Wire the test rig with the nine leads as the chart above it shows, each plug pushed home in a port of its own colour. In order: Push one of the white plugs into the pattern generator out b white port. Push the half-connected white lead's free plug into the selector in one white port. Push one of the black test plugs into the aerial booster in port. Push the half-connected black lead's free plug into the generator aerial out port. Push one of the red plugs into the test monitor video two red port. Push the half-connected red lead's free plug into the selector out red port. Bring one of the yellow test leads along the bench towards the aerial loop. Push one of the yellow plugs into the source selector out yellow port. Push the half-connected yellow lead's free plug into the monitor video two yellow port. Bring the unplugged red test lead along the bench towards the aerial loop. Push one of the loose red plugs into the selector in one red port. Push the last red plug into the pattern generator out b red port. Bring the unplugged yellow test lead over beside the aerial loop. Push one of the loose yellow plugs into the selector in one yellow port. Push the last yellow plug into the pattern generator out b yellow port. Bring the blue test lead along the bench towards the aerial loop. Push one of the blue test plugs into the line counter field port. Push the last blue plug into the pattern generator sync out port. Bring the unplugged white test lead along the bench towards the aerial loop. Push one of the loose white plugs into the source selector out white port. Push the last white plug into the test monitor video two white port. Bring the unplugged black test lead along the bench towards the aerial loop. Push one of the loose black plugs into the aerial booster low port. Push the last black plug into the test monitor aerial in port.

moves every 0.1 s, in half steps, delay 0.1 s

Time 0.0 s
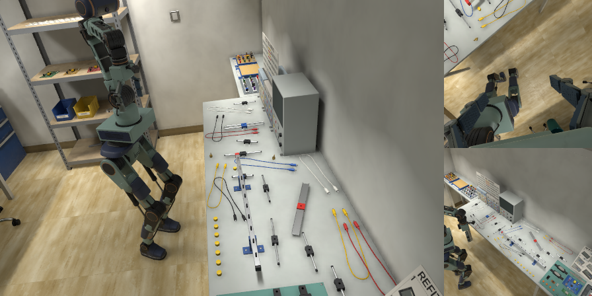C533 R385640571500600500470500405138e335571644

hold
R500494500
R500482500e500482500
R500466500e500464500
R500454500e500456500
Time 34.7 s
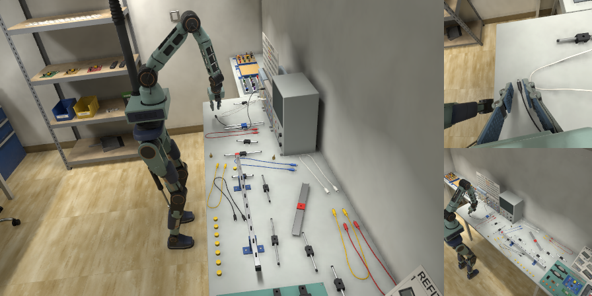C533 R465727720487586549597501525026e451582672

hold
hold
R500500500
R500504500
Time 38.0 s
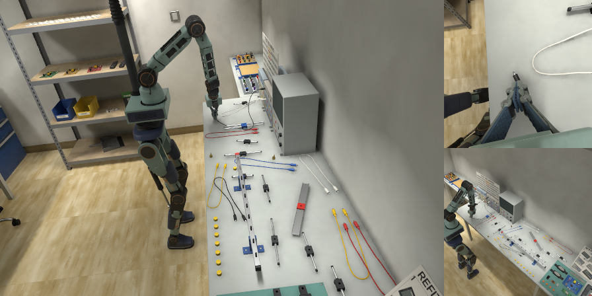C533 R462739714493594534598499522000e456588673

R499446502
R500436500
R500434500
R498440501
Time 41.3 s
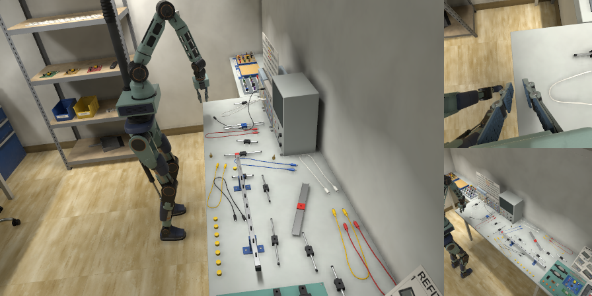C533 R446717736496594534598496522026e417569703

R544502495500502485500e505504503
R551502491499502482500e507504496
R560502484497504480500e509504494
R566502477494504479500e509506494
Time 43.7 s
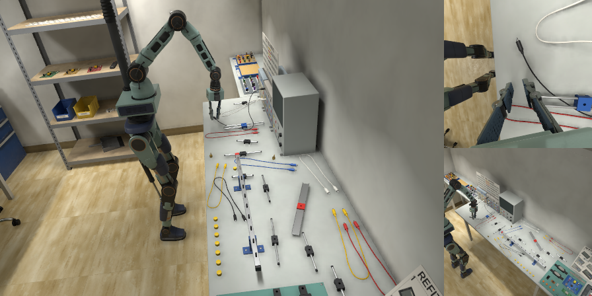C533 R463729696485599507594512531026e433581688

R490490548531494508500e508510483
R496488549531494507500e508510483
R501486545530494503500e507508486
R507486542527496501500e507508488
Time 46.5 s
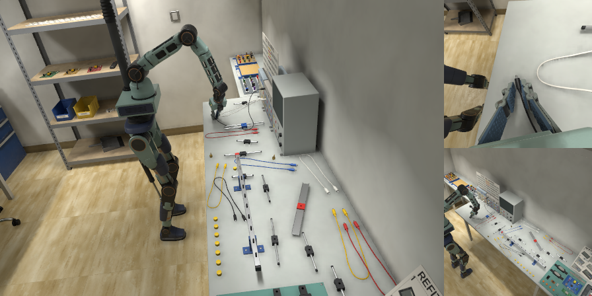C533 R463741715479587546591500542015e445599679

R502504501499500498488e500500508
hold
hold
hold
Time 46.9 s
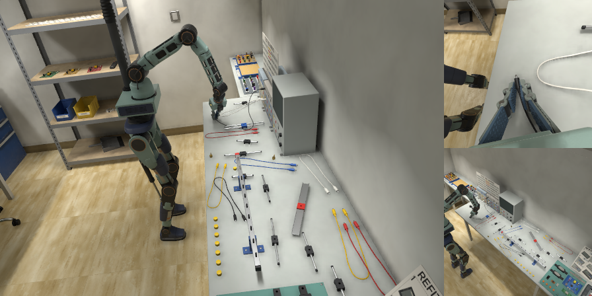C533 R463741715479587545591500542011e445599680

hold
R498490492
R491480482500500500500
R478478462
R468486442500502500500
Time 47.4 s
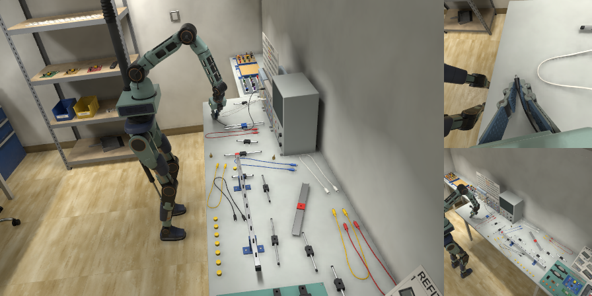C533 R462739713479587545591500542011e443597679

R467488422500504500500
R468488407501508502500e472484414
R476484393501516502500e463486398
R487480386500524500500
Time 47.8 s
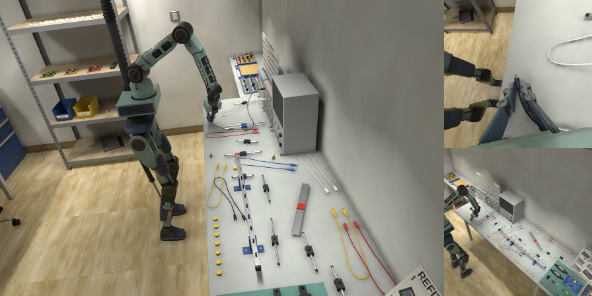C533 R455736697481587546592500539011e439593666

R501460392500530500500
R512436410499534502500
R524412450499534502500
R534396487500532500500
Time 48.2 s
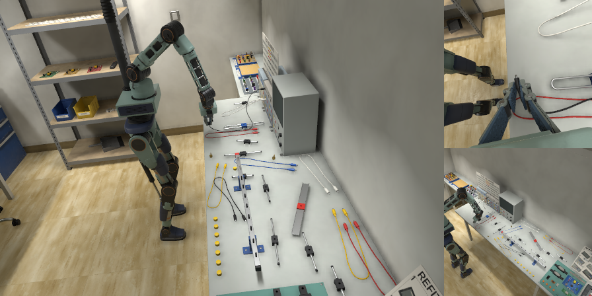C533 R455727675491587549598500518011e428586652

R538392513500528500500e447432549
R538400525501526502500
R540410533501526502500
R537420538502522499500
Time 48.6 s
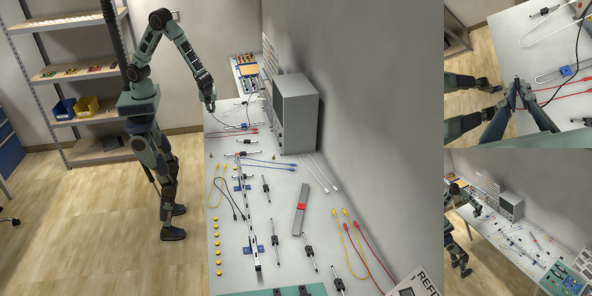C533 R463704675503587549600500495011e416571660

R535426540502520499500
R533432541500520500500
R531440539500520500500
R528444538502518499500
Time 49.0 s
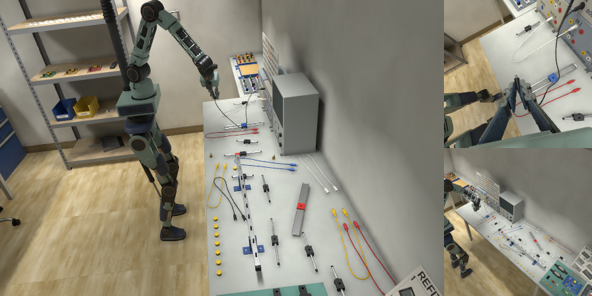C533 R470688683510587548598500479011e406563669

R528448536502516499500
R526454537500516500500
R526454537500516500500
R523458533502514499500
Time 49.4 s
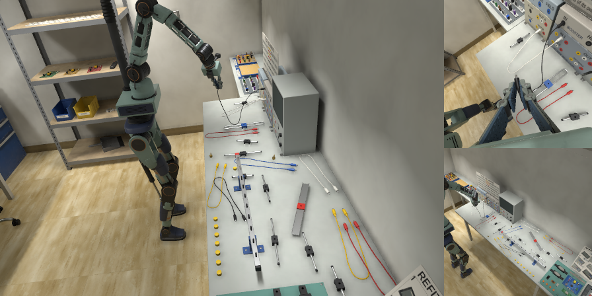C533 R476677691517587546594500466011e400559675

R519466526502510499500
R513476519500508500500
R507486511
hold
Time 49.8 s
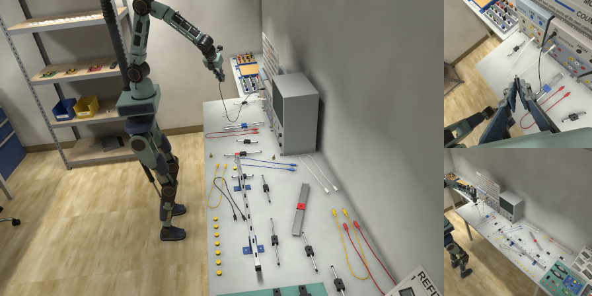C533 R481669697521587545591500458011e396557678

hold
hold
R500500500
R503500503500502500500
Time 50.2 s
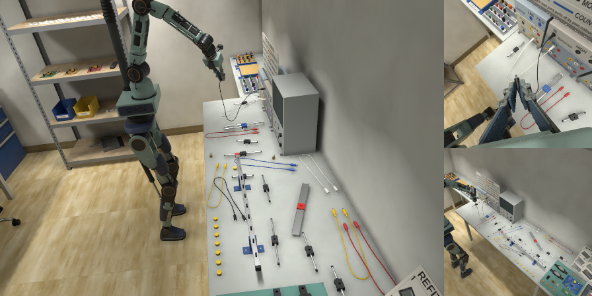C533 R481668698521587545590500457011e395557679

R511502520500508500500
R519504543500514500500
R532508568498522501500
R541510585498528499500
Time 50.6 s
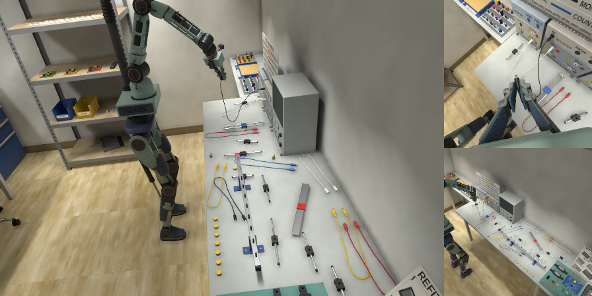C533 R483669702523587544588501452011e396557680

R549516601499534498500
R553522610500540500500
R553530610500540500500
R553536610500540500500
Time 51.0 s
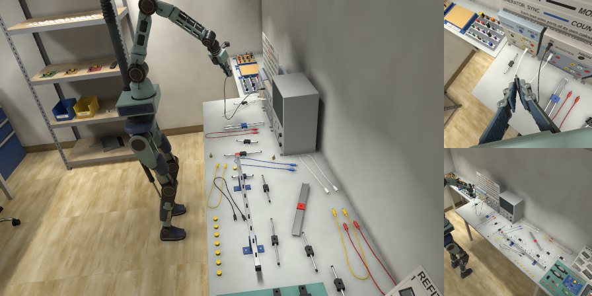C533 R493672723533587536573500432011e401559688

R553546610500542500500
R550554605500542500500e533548626
R549566601498542499500
R547576595498542499500
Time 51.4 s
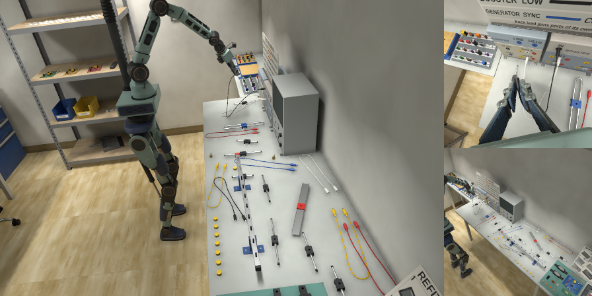C533 R504682746541588524550501413011e409567709

R545580587499540498500
R543584580500538500500
R547582570500534500500
R552574557499528498500
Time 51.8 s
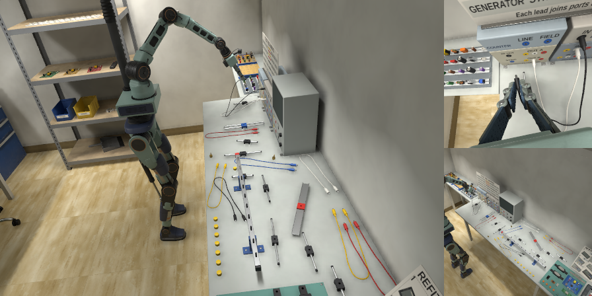C533 R514699766545589510521500402011e413587739

R555560535499518498500
R556548516499508498500
R550536503
R539524498502500499500
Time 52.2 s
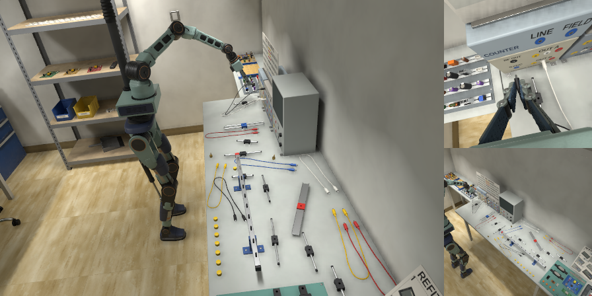C533 R526712776547588503507499400011e419609750

R520512499
hold
hold
hold
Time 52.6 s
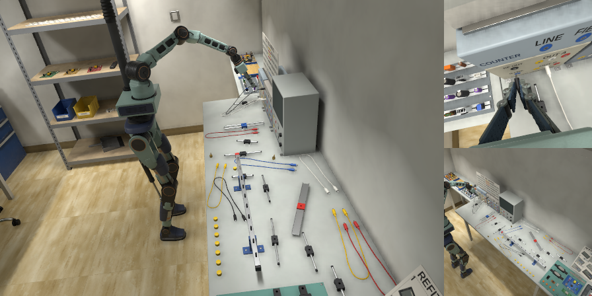C533 R531716776547588503507500400011e423615749

hold
hold
R501498498
hold
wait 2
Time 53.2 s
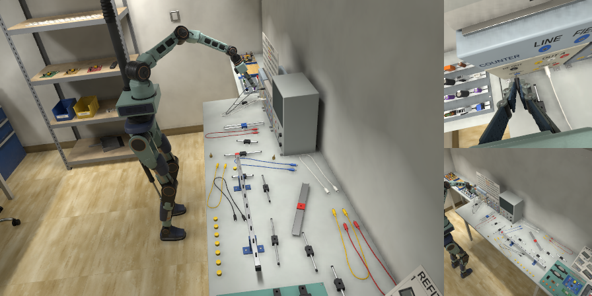C533 R531716775547588503507500400011e423614749

R509500502499502498500
R517500504499502496500
R517502504
R515502500
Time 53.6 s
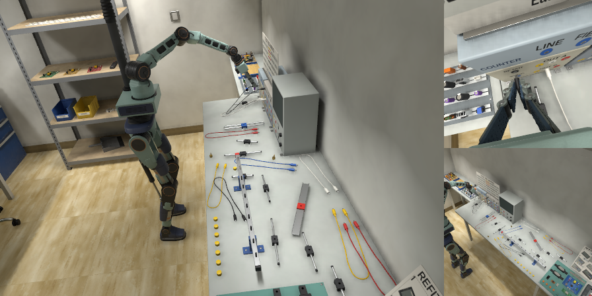C533 R533716776548588502506499400011e424616749

R515500500
R515498502
R519498501501500498500
R523498502500500494500
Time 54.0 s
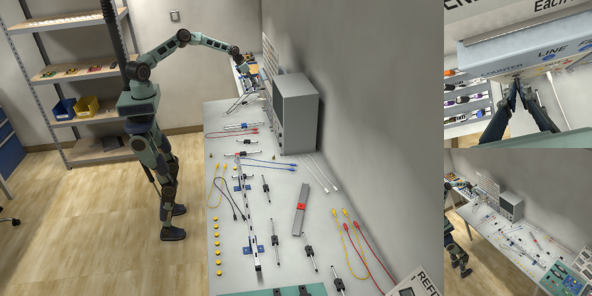C533 R536716776548588502506499400011e426619748

R525496502
R530496503
R525496502502498493500
hold
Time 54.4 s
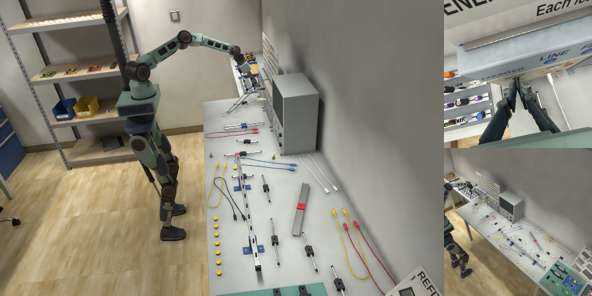C533 R537716776547588502506499400011e427622748

R511496501501500496500
R501496502
R496498501501500498500
R494498500500500500500
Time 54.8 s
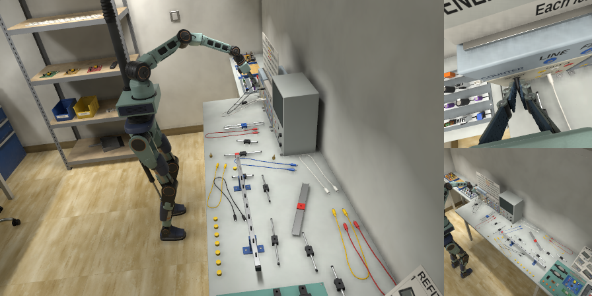C533 R537716776549587503506500400011e427620748

hold
hold
R494498500501500502510
R494498500501500502508
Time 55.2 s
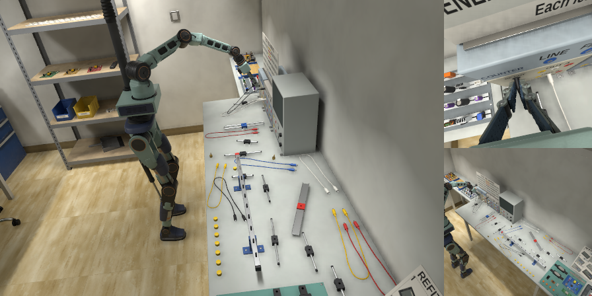C533 R537716776549587503506500400011e426620748

hold
hold
R498498499
R485486498
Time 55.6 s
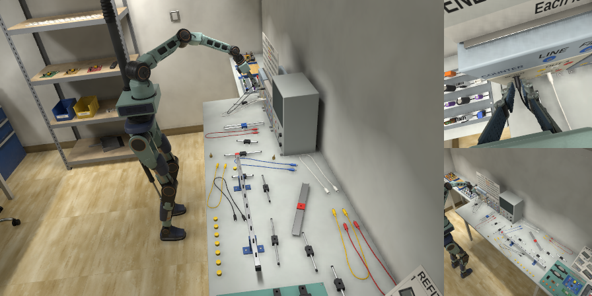C533 R536716776548588503506500400019e426619748

R471468499500500500507
R463442499
R464424495
R476410477e461430492
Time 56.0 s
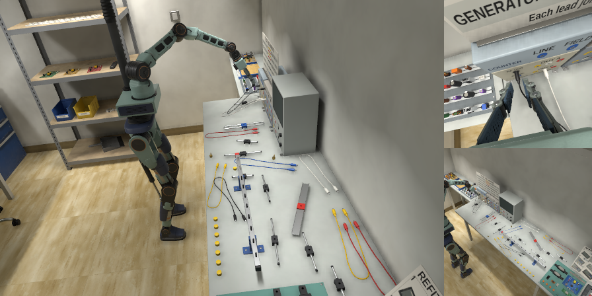C533 R530706776548587503506500400026e421610749

R488408454
R493436419
R496472387498502501500
R495494375
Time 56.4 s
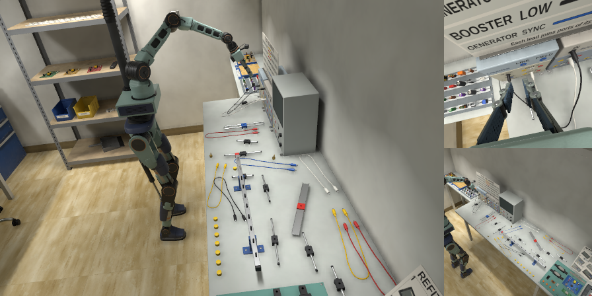C533 R527691762548587503506500400026e415594744

R493498376500502500500
R493498376
R494500373500502500500
R493500372
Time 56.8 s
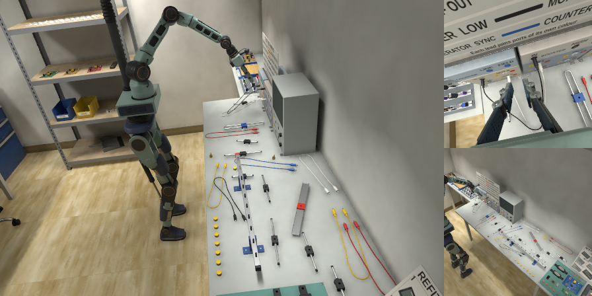C533 R525690735549587503505500400026e417582729

R494500373500502500500
R493500372500504500500
R493500376
R493500376
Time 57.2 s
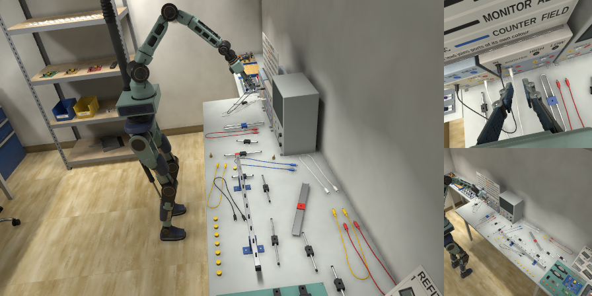C533 R524690707549587502503500400026e420575711

R493500376498502501500
R494500373e505492424
R493504378500502500500e505496422
R495520384e512506418
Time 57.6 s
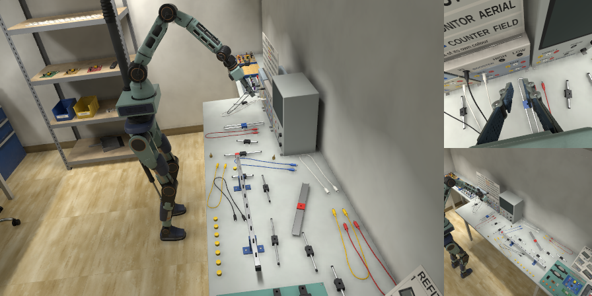C533 R522690680549587500502499400026e422572693

R494540398500502500500
R497562433499502498500
R498580459499502498500
R499590480
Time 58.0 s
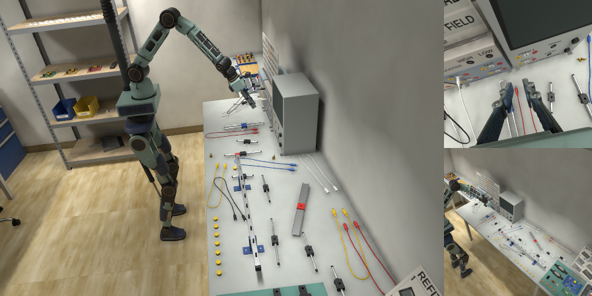C533 R521701661550587500501500400026e426575676

R502586493500502500500
R500584500
R501578502499502498500
R500564500
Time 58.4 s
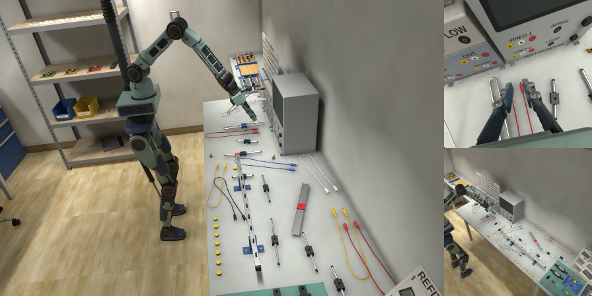C533 R521720659549587499499500400026e434586665

R500546500
R500522500
hold
hold
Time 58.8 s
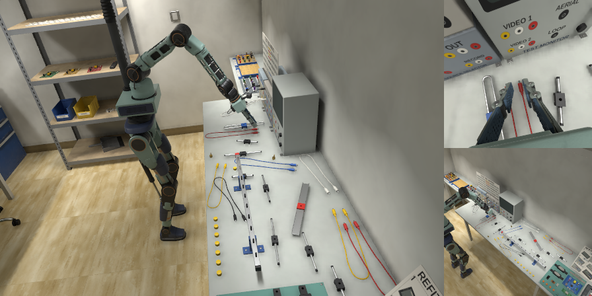C533 R521728659550587499499499400026e438594660

hold
R498520499
R496538499502502499500
R496550499
R496548499
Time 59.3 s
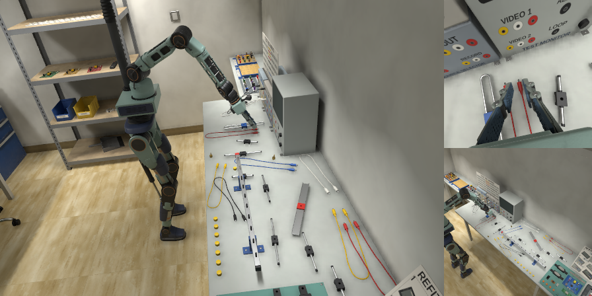C533 R521732659550587499498500400026e439597657

R498540499
R500528500
R500516500
hold
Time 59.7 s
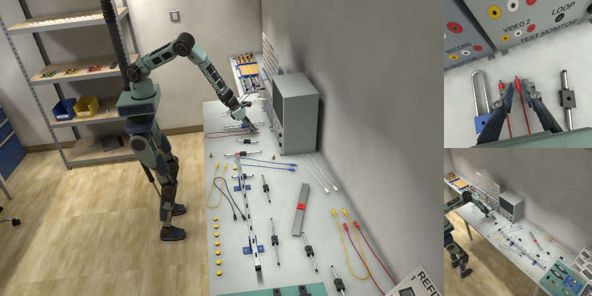C533 R520741659550586499498500400026e441604653

hold
R500504500501500502474
hold
hold
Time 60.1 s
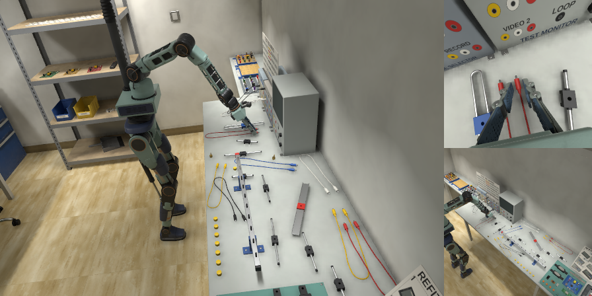C533 R520741659550587499498500400026e441604653

hold
hold
hold
hold
